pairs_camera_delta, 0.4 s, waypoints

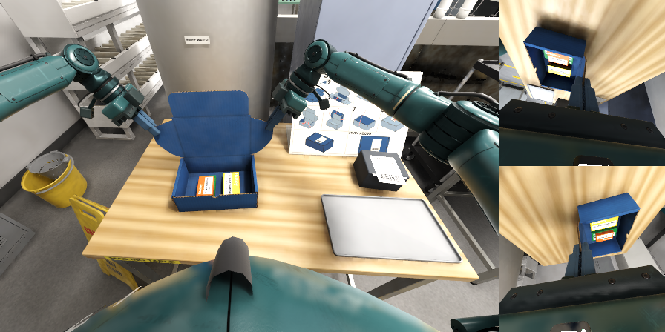R 59 -119 579, -50 63 59, 7 72 -70, 2. L -269 -102 565, 50 58 65, -8 -71 70, 2. Base. Head -4 47. Camera 1335, 0 -68 -73

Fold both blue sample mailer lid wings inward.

R: position x=-1 y=+7 z=-6 rotation rx=+0.0 ry=+6.6 rz=+7.0 grip=+1 | L: position x=+2 y=+7 z=-6 rotation rx=+0.1 ry=-6.6 rz=-7.0 grip=+1 | head pan=+0.1 tilt=+0.0
